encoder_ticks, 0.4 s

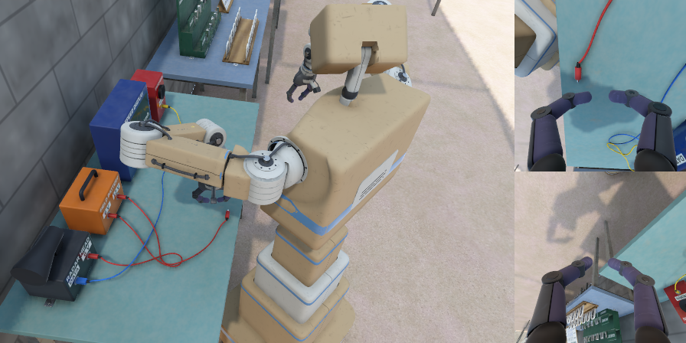R joints 118 47 -114 126 -78 -1 95, 375 -320 202, 23 -8 -97, 32 95 0, 23, tips 0 -20 146, 0 19 147. L joints 93 32 -113 134 -69 -20 59, 277 201 80, 10 -8 -99, 63 77 0, 23, tips 0 20 130, 0 -19 130. Torso joints 555. Base. Camera -320 732 1037, 44 -55 -71, -72 -69 8
3391,2585,754,3483,1162,2034,3131,23,0,-20,146,0,19,147,3102,2410,765,3570,1264,1817,2722,23,0,20,130,0,-19,130,555,0,0,2048

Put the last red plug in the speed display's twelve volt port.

3392,2585,754,3484,1162,2033,3130,23,0,-20,146,0,19,147,2998,2313,732,3533,1281,1724,2617,23,0,20,130,0,-19,130,555,0,0,2048
